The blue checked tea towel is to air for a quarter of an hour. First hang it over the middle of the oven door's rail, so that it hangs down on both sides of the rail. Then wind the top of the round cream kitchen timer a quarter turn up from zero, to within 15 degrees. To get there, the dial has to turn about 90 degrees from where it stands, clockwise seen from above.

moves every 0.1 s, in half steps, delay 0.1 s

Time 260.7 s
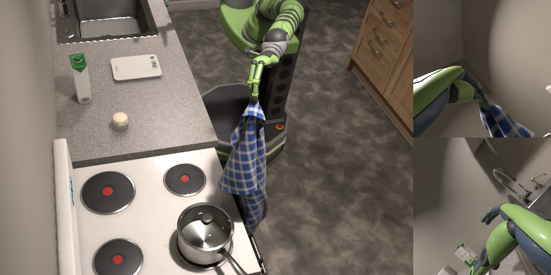C545 R449778756476498403405478524118t515472641i523610644m506610644e478705846 L543710499485559421531579553000t509456644i520467640m506444645e590718644

hold
hold
hold
hold
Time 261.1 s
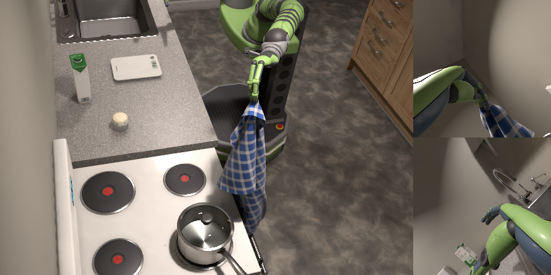C545 R449778756476498403405478524118t515472641i523610644m506610644e478705846 L543710499485559421531579553000t509456644i520467640m506444645e590718644

hold
hold
hold
hold
hold
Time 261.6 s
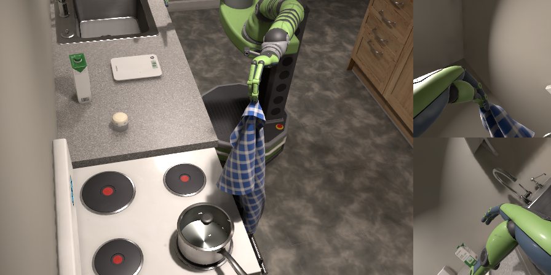C545 R449778756476498403405478524118t515472641i523610644m506610644e478705846 L543710499485559421531579553000t509456644i520467640m506444645e590718644

hold
hold
hold
hold
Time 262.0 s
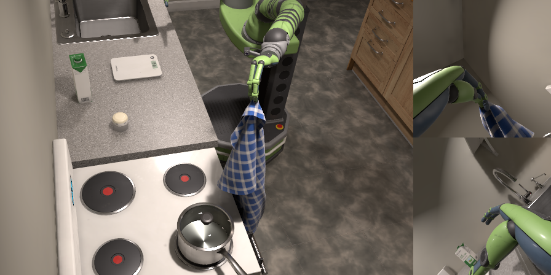C545 R449778756476498403405478524118t515472641i523610644m506610644e478705846 L543710499485559421531579553000t509456644i520467640m506444645e590718644

hold
hold
hold
hold
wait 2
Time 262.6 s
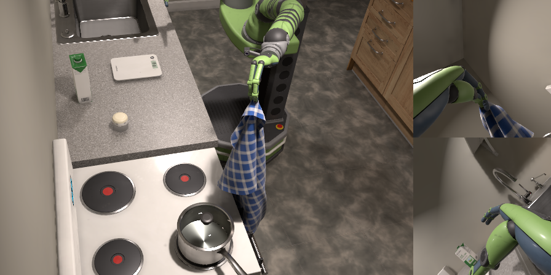C545 R449778756476498403405478524118t515472641i523610644m506610644e478705846 L543710499485559421531579553000t509456644i520467640m506444645e590718644

hold
hold
hold
hold
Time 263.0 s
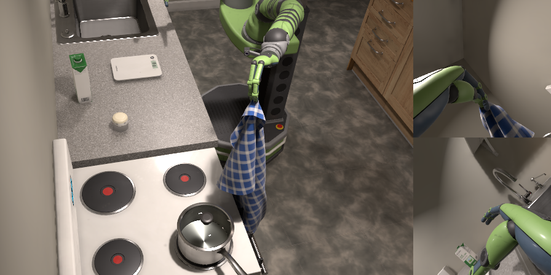C545 R449778756476498403405478524118t515472641i523610644m506610644e478705846 L543710499485559421531579553000t509456644i520467640m506444645e590718644

hold
hold
hold
hold
hold
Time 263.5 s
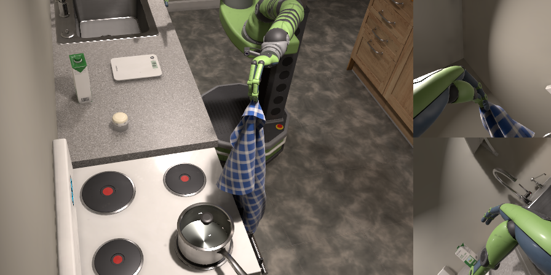C545 R449778756476498403405478524118t515472641i523610644m506610644e478705846 L543710499485559421531579553000t509456644i520467640m506444645e590718644

hold
hold
hold
hold
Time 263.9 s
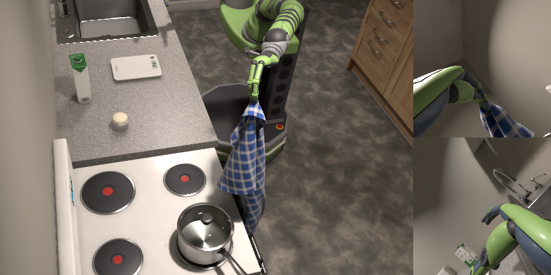C545 R449778756476498403405478524118t515472641i523610644m506610644e478705846 L543710499485559421531579553000t509456644i520467640m506444645e590718644

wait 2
L486500507
L468504509500502500500
L442508513500504500500
L429510513500506500500
